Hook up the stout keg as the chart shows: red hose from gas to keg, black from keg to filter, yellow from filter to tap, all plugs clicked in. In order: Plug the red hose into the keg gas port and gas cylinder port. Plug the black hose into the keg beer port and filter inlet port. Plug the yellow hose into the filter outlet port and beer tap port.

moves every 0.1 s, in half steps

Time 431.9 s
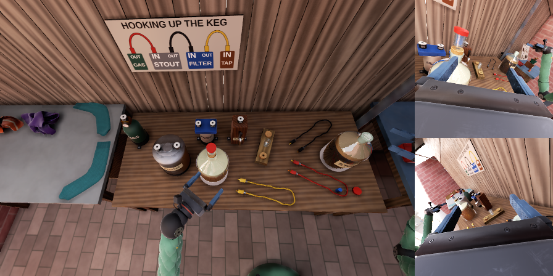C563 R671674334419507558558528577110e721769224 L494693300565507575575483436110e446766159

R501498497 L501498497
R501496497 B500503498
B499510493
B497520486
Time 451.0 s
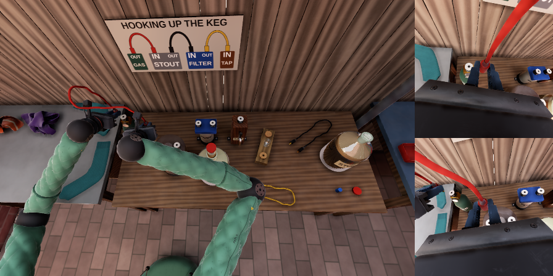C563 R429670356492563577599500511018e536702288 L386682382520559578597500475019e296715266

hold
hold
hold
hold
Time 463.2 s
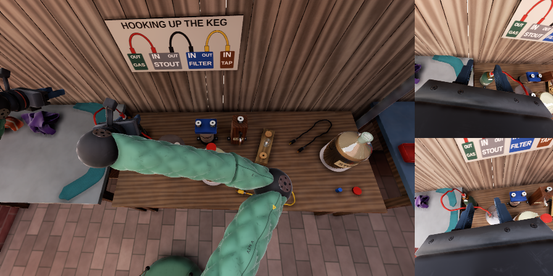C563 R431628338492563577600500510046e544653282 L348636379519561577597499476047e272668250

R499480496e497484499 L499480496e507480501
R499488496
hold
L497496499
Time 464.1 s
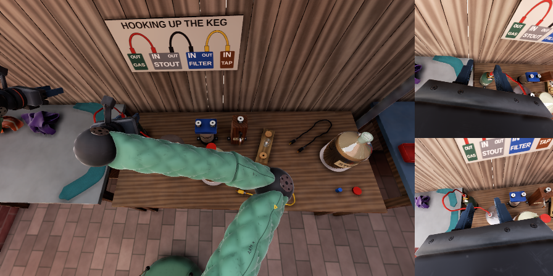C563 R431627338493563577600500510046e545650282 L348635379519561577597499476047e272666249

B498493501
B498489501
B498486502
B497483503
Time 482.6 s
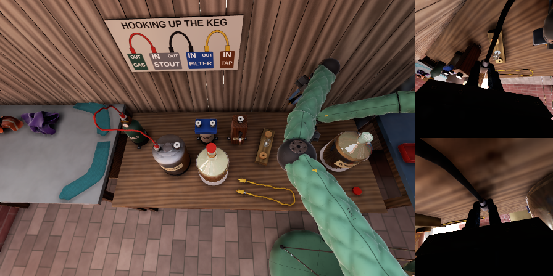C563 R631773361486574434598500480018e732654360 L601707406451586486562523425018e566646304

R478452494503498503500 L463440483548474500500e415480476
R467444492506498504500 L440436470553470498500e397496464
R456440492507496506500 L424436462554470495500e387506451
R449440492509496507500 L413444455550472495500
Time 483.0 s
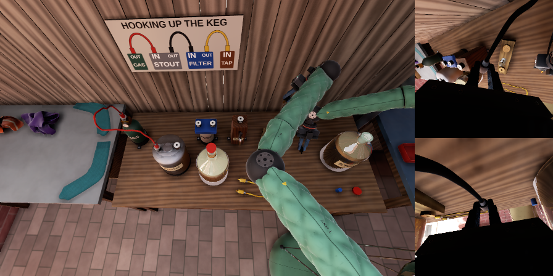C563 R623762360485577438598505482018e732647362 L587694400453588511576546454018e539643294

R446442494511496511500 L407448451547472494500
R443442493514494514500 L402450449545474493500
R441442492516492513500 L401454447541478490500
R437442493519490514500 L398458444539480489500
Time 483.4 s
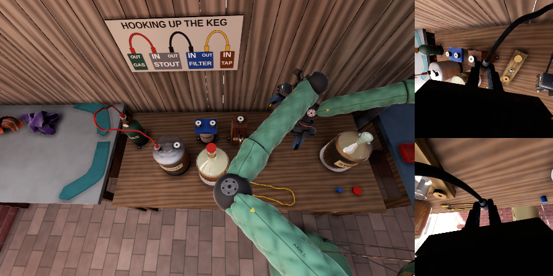C563 R610749359480582446598516489018e729641363 L565684389455583531585551486018e513644276

R433442495519490516500 L395462443537480489500
R431442495522490517500 L395466443534480488500
R428440499526488517500 L393466444534482488500
R425442500529486518500 L394470446532484489500
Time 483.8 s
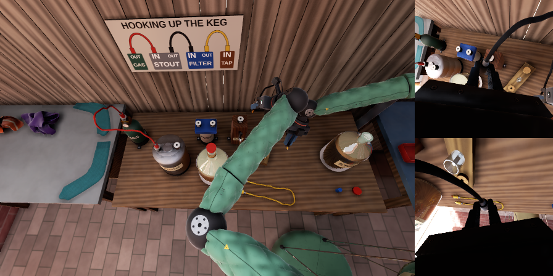C563 R597739359475587457596528500018e723634366 L545677378456578545589545509018e493647253

R419440503529486518500 L392474447532486487500
R414440507532484520500e435464509 L393478448531486485500
R408442507536482520500e428462508 L394480452530486488500
R402442514541482520500e424468505 L396486456527488487500
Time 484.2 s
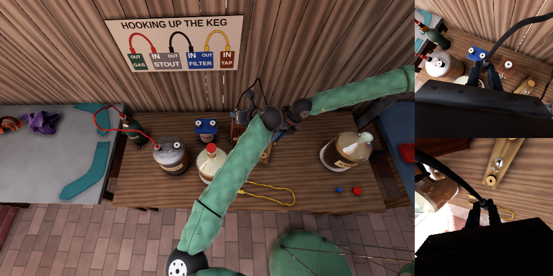C563 R575725360465591478589540523018e712624367 L519673366458569558591530529018e480649228

R399446517540482518500 L399490459525490488500
R393448524542480518500 L403496464523492488500
R392454526541482516500 L410502470520492490500
R387460531540482514500 L412508475518492491500
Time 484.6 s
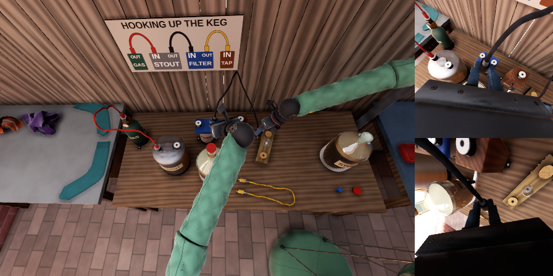C563 R550714366455589500578539548018e695617367 L496673359460563566590516539018e474651207

R384466534539484512500e388488485 L418514479516494491500e500512472
R381472537539486510500e383494478 L420520483515496494500e494508453
R382476539536486509500e383506472 L424524483515498494500e496506458
R380484540533488508500e381520466 L425528485512496493500e501506480
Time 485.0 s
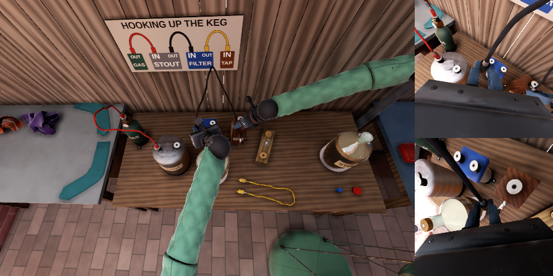C563 R527710373449585516570530565018e672613363 L481678356461559571590508543018e471652193

R381490542533490506500e378530459 L429532490509496494500e505526481
R383498541530490505500e375538451 L432538493507498497500e509534485
R383502541528492506500e373546441 L432546493507498497500e507526491
R385508540526492507500e369556432 L435550494506498498500
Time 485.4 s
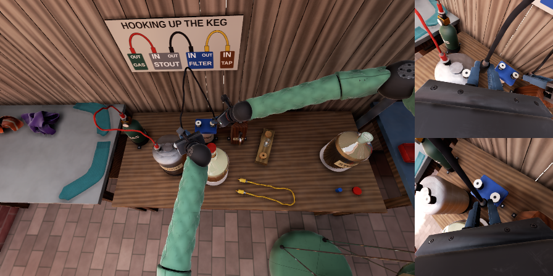C563 R496710383443577531563516576018e648617354 L462689354461556574589501546018e472656187

R390516538526492505500 L437558493506498498500
R408520533525494503500 L448562495
R434526524522496502500 L464560495
R466520516519496503500 L481548497
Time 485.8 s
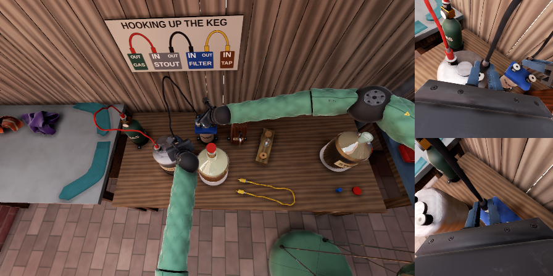C563 R476715390441570540558503581018e627627340 L451703353462555574589500546018e473660185

R490516506514498503500 L493534499
R503506503 L502514499502500499500
hold
hold
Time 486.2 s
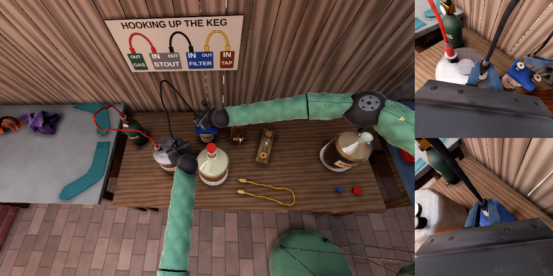C563 R475717391439567543558500582018e624630337 L451707353462554575589499546018e474662185

hold
hold
hold
L506496500
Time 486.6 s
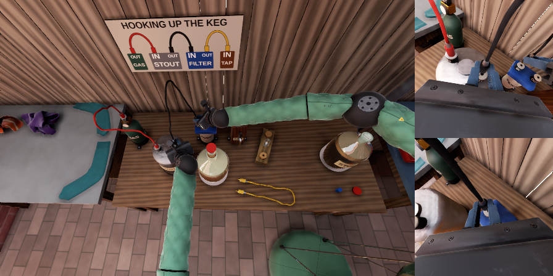C563 R475717391440567542558500582018e624630337 L450707353462554575589499546018e474662185

L509494501
hold
hold
hold
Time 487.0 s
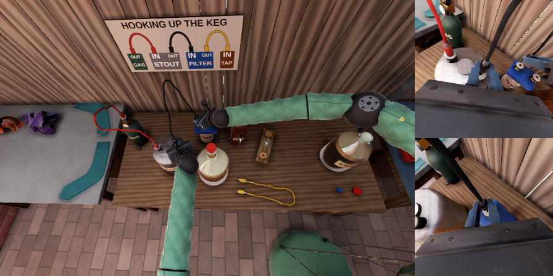C563 R475717391440567543558500582018e624630337 L451706353462554575589499546018e474662185

hold
hold
hold
hold
hold
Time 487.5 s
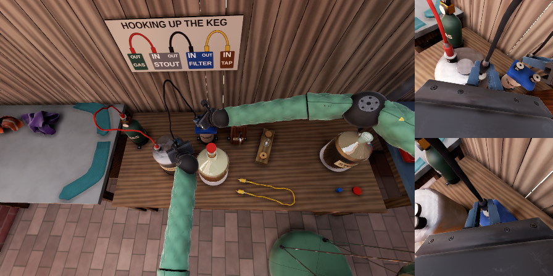C563 R475717391440567542558500582018e624630337 L451706353462554575589499546018e474662185

hold
R507496495
R509500496503500501500 L502500499501500502500
R512504497 L501502497
R514504497 L503502497501500502500
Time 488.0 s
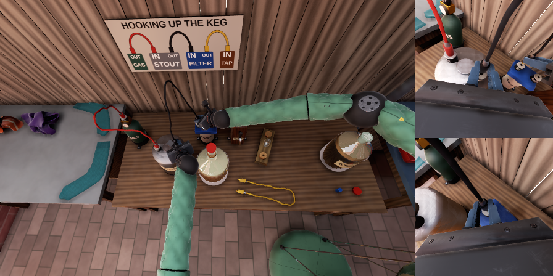C563 R476719391439567543558500582018e624631338 L451707353461554575589500546018e474663185

R512504497501500502500 L504500499
R509504496 L504504499
R507506497 L504506499
R505506496 L504508499
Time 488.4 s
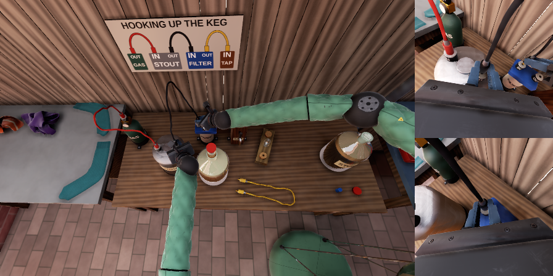C563 R477721391439566543558500582018e625632338 L451709353461554575589500546018e475664185

R505506496 L504508499
R505506496 L504508499
R507508495 L504506499e503506518
R507510495 L502510499e503506518
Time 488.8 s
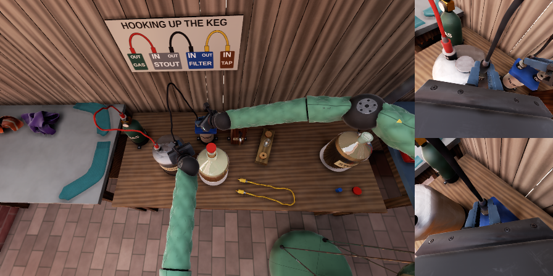C563 R477722391439566544558500582018e625634337 L451711353461553575589500546018e475665185

R507514495 L502512499
R507516495 L502516499
R507516495499500498500 L502516499
R507520495 L502518499
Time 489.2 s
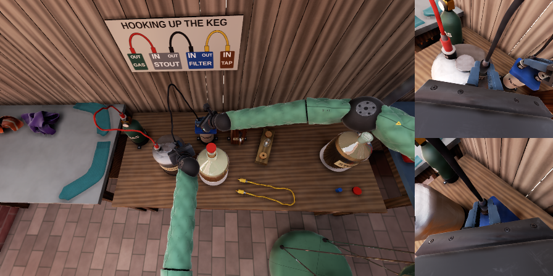C563 R477723391438565544558499582018e624635337 L451712353461552576589500546018e475666186

R507522495 L502522499
R507526495 L502526499
R507524495 L502530499
R507528495 L502530499
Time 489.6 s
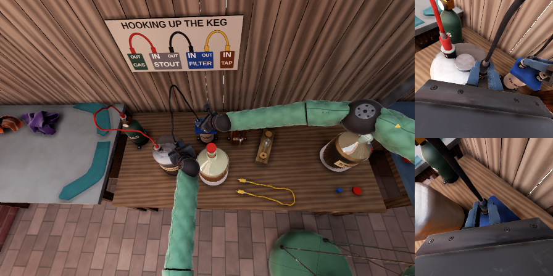C563 R477725391438564544558500582018e623637335 L451713353461552576589500546018e476667186

R507532495 L502532499
R504506505499500498500 L502500499497500499500
hold
hold
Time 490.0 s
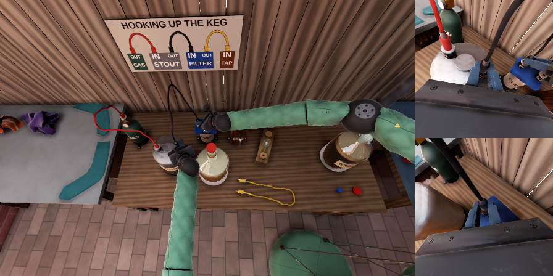C563 R477725391438565544557500582018e624637336 L451713353461553576589500546018e476667186

hold
hold
hold
R505502502 L504498499497500499500
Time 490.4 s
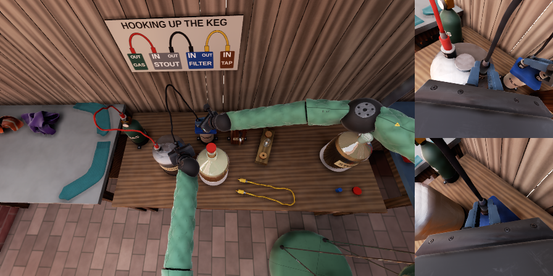C563 R477725391438565544557500582018e624637336 L451713353461553576589500546018e476667186

R505500502 L504494499
L504494499498500501500
R505498502
hold
hold
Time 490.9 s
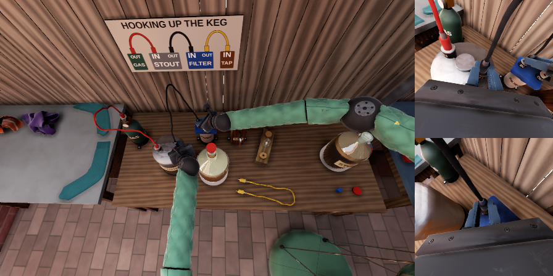C563 R477725391438565543557500582018e625636337 L451713353461554575589500546018e476666186

hold
R510494498500500500500
hold
hold
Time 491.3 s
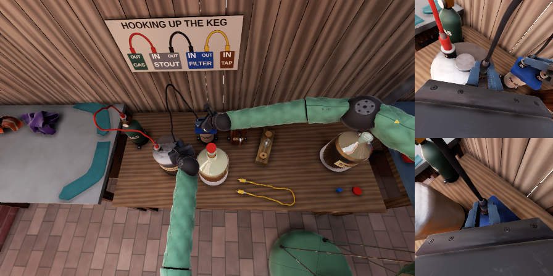C563 R477725391438565543557500582018e625636338 L451713353461554575589500546018e475666186

hold
R511490496501500502500
hold
hold
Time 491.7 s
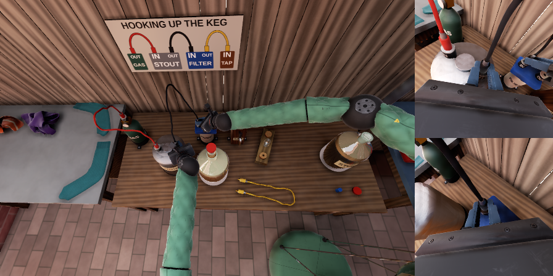C563 R477724391437565543557501582018e626636338 L451713353461554575589500546018e475666186

hold
R511492496499500498528 L504494499500500500528
hold
hold
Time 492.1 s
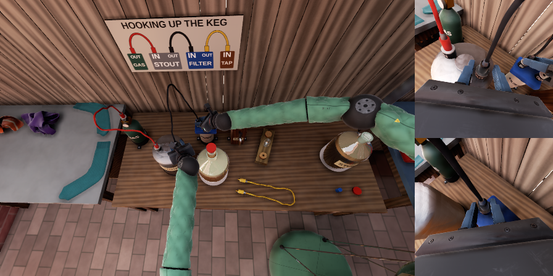C563 R477724391437565542557501582039e626635338 L451713353461554575589500546046e475665186

hold
R507498497 L502500499
hold
R507496495502502499500 L503496497
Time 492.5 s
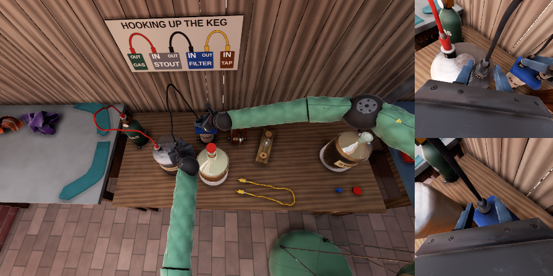C563 R478724391437565543557501582046e626635338 L451713353461554575589500546046e475666186

R514488492503502501500 L510488487
R528476484503502501500 L516476474
R552460468 L526460457
R569450451 L534446445
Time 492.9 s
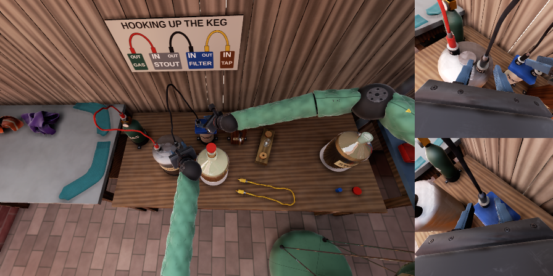C563 R485718387438564545558499582046e633630344 L454707346461554575589500546046e474663180

R581456444e558470541 L541434440
R585470438e560476536 L541426442e488464460
R585490433e558494531 L543420450e490464470
R584506429e554508526 L545418467500500500500e491470484
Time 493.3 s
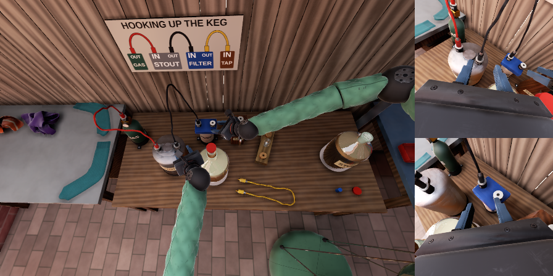C563 R503713372438564545558500582046e651623355 L464691335461554575589500546046e471655168

R581514428e547516520 L552428496e495490515
R577510428e544514517 L555436525e499504546
R570500433e538510513 L554452543e502516564
R556494445e525506509 L542470546e505518567
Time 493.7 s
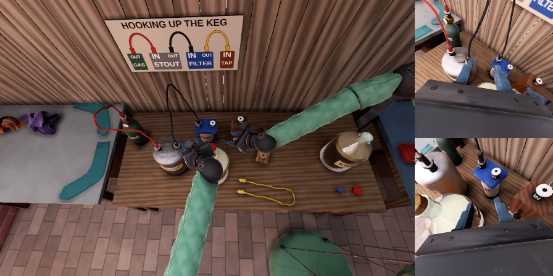C563 R518714358438564544558500582046e664624360 L474679341461554575589500546046e471653174

R538504461e510510503 L528486532e507520549
R523512476 L515490516e506516530
R510508487 L508496503e504510520
R504500494
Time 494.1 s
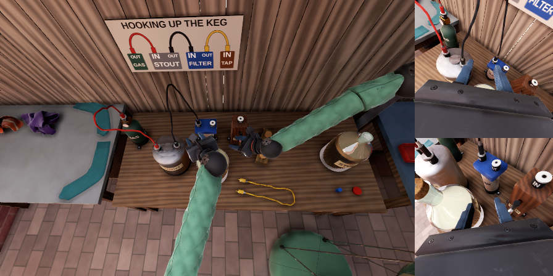C563 R522716354438564544558500582046e667625361 L477678344461554575589500546046e471655179

hold
hold
hold
hold
R504496500 L501498497
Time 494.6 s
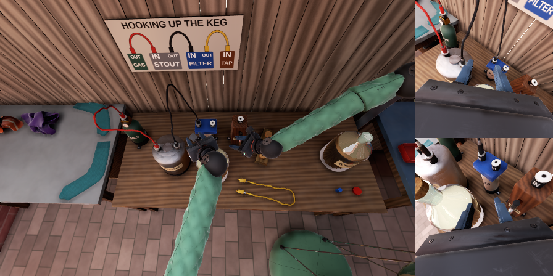C563 R522716354438565544558500582046e667625361 L477678344461554575589500546046e471655180

hold
hold
hold
B500501499
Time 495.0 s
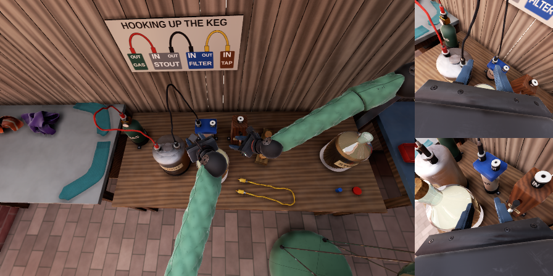C563 R522716354438565544558500582046e667625361 L477678344461554575589500546046e471655179

B498504497
B496508493
R503496497 B494513489
B492517486
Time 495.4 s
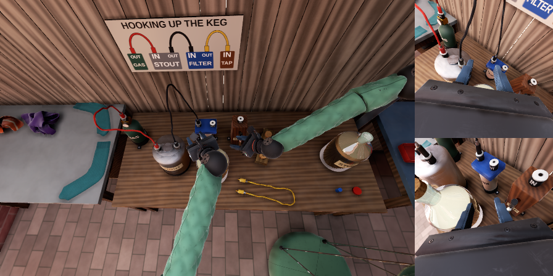C563 R524716354439565545559500580046e668625358 L478678345463554575590500544046e469655180

B490521483
B489525479
B487528476
B486532473
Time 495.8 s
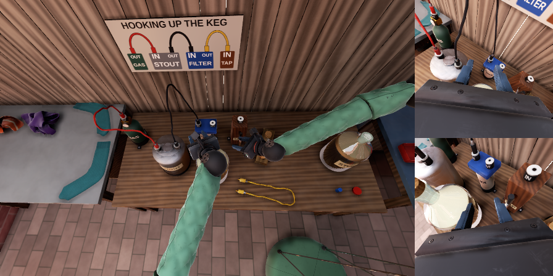C563 R527716353442565549564500577046e671625348 L480678347467554578592500539046e461655183

B485536471
B483539468
B481541466
B480544464
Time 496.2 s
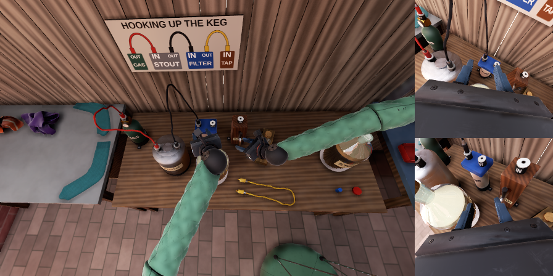C563 R531716351447565555571500570046e675625333 L485679350475554580596500530046e450655188

B480546462
B480547460
B479549459
B478551458
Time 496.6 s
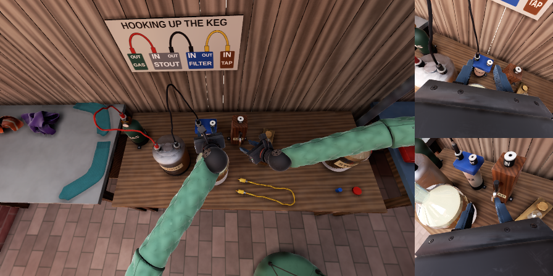C563 R537716349454565561579500561046e677625313 L491678353485554583598500518046e437655197

B477552457
B478552457
B477553456
B477552457
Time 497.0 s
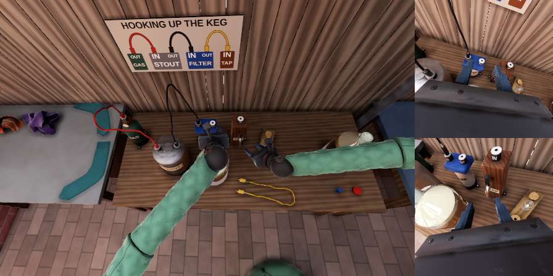C563 R543716345462565566587500550046e677625290 L498678355496554584600500504046e423655208

B478551458
B478551457
B479549459
B480548461
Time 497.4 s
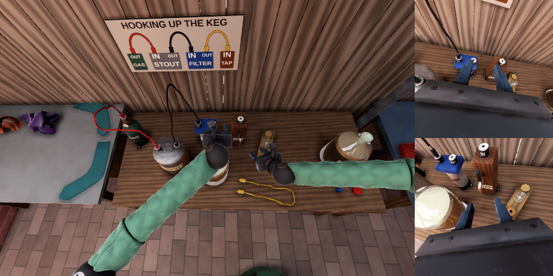C563 R548716340471565571592500538046e675625269 L504678356507554584600500492046e412655220

B480546462
B481544463
B482541466
B483539468
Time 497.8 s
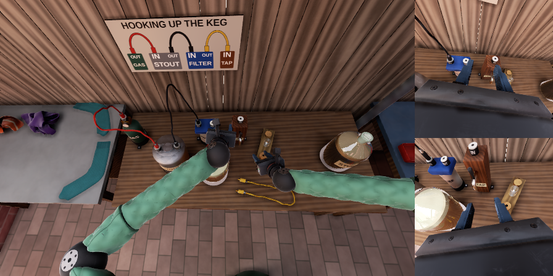C563 R552716336479565574596500527046e670625251 L511678357517554583598500480046e403655232

B484535470
B486531474
B487529476
B489525479
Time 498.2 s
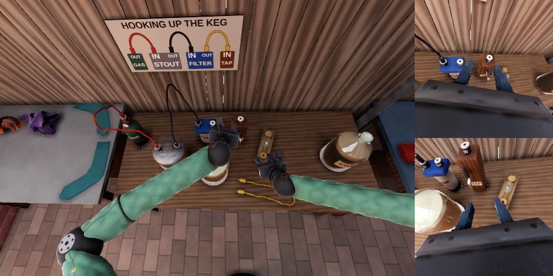C563 R555716333486565575598500519046e665625238 L516678357523554581596500472046e398655242

B491520483
B492517486
B494513489
B496509493
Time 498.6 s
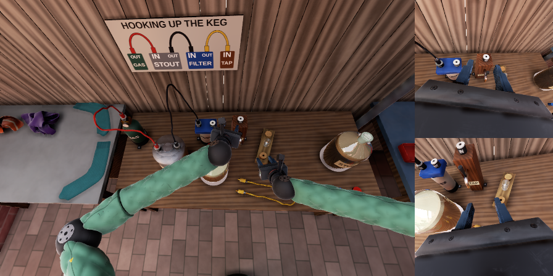C563 R556716331489565576599500515046e662625231 L518678357527554580595500468046e395655247

B498505496
L501496497
hold
hold
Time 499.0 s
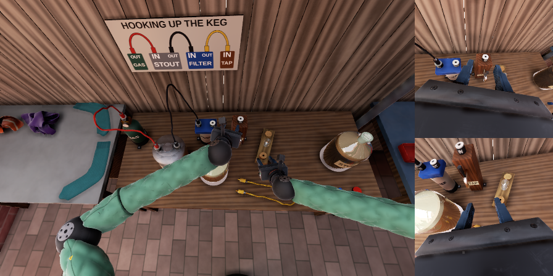C563 R557716331489565576599500514046e662625230 L518678357527554580594500467046e395655248

hold
hold
R500498494498502505500 L500500496497502510500
R500502489492504512500 L503510492496506523500
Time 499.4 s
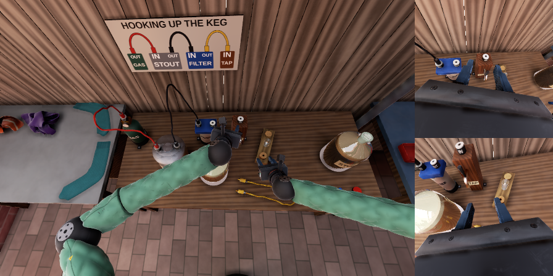C563 R556716330489565575599501514046e662626230 L518679357527555579594502467046e395655248

R503514475486508519500 L510530487492510538500
R501526459484512524500e513534488 L515548483486514546500
R499534444481514527500e516540485 L522566474484516552500
R497536434481514527500e523546478 L523574467483518554500
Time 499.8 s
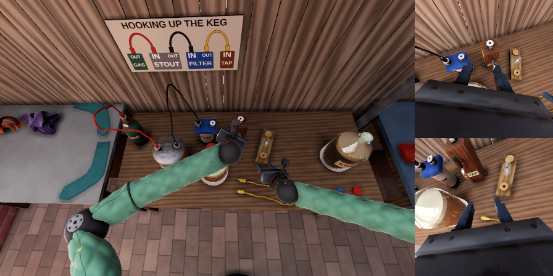C563 R557721322483572568598519504046e667631227 L521690353513569572585529456046e402654254

R497536428480512525500e524548475 L528576463481520553500
R498536425478514526500e523544476 L530574458478522552500
R498532425476514527500e526544472 L530574456476522553500
R497530424476514525500e524540473 L528572456475522551500
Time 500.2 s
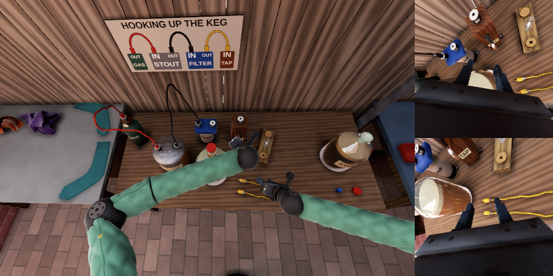C563 R556729307475578558592538489046e674641220 L527707345494581559560550438046e414655262

R497530424477516524500e521542472 L531570453472524548500
R498530425477516522500e521538472 L527568450471524546500
R496530426475516523500e519536473 L527568450469526545500
R498528430475516523500 L525572451468526543500
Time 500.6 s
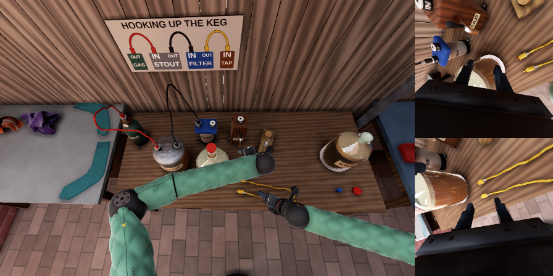C563 R555737291467582547581550470046e680649213 L533723335474586544527550418046e429658269

R496532432476514521500 L524576452465524542500
R497536434475516519500e513536473 L520578453464524540500
R498534441473516519500e510532477 L517580456464524538500
R500536446473516519500e510530477 L514584460463524537500
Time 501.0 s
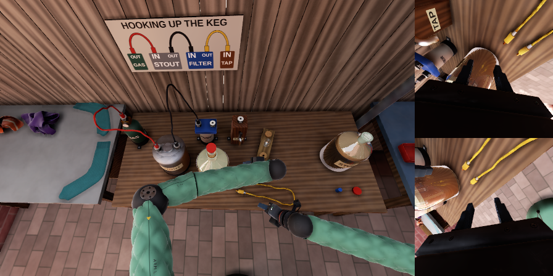C563 R555744277460584535569553451046e684658205 L537742326454584527497529404046e446662274

R499534460476514516500 L510574470465520531500
R498528473479512513500 L504558479469516525500
R497520482485508510500 L501542487477512518500
R498512490490506506500 L499526492485508510500
